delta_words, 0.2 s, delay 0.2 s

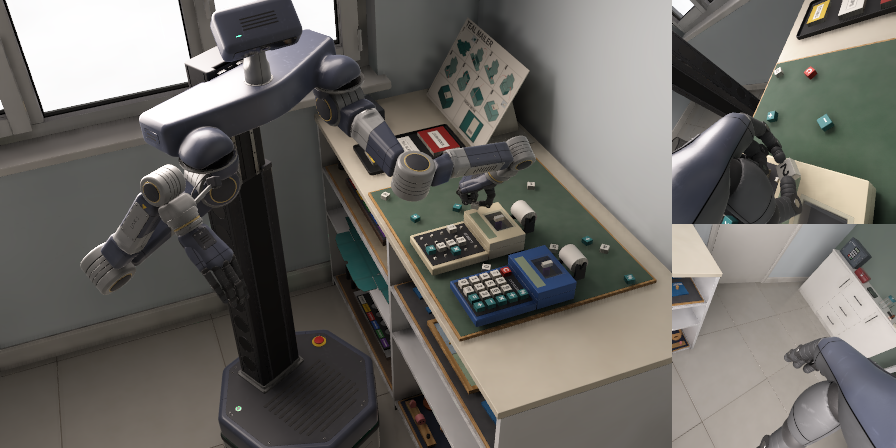R -307 1086 1196, 0 100 0, 74 -1 -67, 96, tips 15 -12 123, 21 106 124, 4 106 125, -13 107 122, -28 104 102. L 283 1314 1702, 2 100 0, 89 -1 -47, 8, tips 19 -30 107, 19 -62 108, 7 -45 62, -10 -42 56, -22 -41 51. Base. Camera 1406, -4 62 78, 100 7 0

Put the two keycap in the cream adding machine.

R right 0 tipaway 0 L left 82 down 11 near 63 tipnear 1 ccw 34 tipleft 1 close 8t500492496i502510495m500501501r500500500l500500500 B500500500
